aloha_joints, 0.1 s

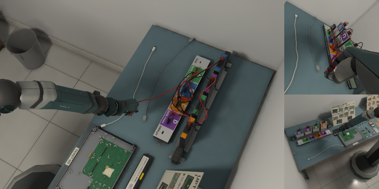R joints 40 55 89 -1 -1, 569 -401 138, -1 0 -100, 78 -63 -1, 0, tips 15 36 124, 16 55 125, 6 45 63. Torso joints 768. Base. Camera 151 -799 1431, 36 27 -89, 48 -87 -7
[0.690, 0.963, 1.561, -0.021, -0.015, 0.00, 0.015, 0.036, 0.124, 0.016, 0.055, 0.125, 0.006, 0.045, 0.063, 0.768, 0.000, 0.000, 0.000]

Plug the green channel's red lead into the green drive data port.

[0.690, 0.963, 1.561, -0.022, -0.013, 0.00, 0.017, 0.047, 0.121, 0.018, 0.044, 0.121, 0.006, 0.045, 0.063, 0.768, 0.000, 0.000, 0.001]
